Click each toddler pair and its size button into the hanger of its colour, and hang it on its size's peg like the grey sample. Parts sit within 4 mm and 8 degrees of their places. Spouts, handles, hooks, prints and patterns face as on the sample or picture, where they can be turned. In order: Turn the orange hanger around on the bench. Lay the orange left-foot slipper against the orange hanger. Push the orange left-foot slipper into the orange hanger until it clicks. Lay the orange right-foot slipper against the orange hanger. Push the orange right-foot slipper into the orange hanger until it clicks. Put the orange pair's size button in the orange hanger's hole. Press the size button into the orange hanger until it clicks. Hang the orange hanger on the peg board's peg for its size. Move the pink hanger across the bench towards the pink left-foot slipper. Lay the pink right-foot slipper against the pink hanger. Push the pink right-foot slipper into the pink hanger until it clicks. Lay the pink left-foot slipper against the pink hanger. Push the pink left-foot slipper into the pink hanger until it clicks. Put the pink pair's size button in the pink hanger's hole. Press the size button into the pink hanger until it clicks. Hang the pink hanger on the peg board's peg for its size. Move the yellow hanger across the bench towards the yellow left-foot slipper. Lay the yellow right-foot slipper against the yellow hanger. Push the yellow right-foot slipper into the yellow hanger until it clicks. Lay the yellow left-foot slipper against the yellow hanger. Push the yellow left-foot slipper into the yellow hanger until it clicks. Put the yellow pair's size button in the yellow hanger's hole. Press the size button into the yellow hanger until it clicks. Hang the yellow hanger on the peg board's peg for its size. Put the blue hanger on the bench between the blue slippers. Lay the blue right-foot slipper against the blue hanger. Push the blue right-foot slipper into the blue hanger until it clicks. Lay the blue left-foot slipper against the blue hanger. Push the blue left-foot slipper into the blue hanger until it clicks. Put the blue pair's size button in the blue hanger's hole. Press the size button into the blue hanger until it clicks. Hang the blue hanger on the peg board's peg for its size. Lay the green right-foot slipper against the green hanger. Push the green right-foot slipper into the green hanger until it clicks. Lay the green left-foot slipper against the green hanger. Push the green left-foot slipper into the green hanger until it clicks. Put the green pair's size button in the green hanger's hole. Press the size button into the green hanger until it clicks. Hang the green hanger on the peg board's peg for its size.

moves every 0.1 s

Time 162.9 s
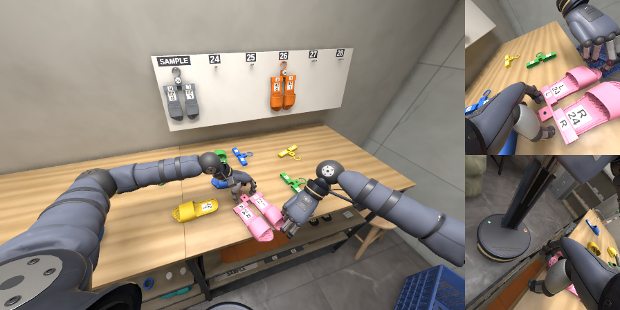C540 R553632310496600505421500438055t520512624i523584626m502579624r490540566l478539559e615579264 L512631340513597479416500446059t515490625i521415625m506416626r490460565l479461559e407584316 E519540

R505501498504499504500t469492495m500504501 Li504499500r500500501
R506501498504499503500t472491495m501504501 Li505500500
R506500498504499503500m503503500 Li502501500
R504500499t481489496m504502500 Li499501500
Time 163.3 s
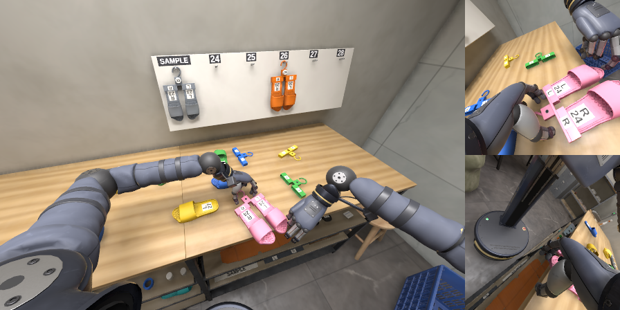C540 R556633307493599509421500439057t504512623i523584626m503583625r490540566l478539559e620580257 L512631340513597479415500447061t515491625i526415625m506416626r490460566l479461559e408584316 E519540

Rt488489497
Rt515501503
Rt521506504 L500500500
Rt519507503
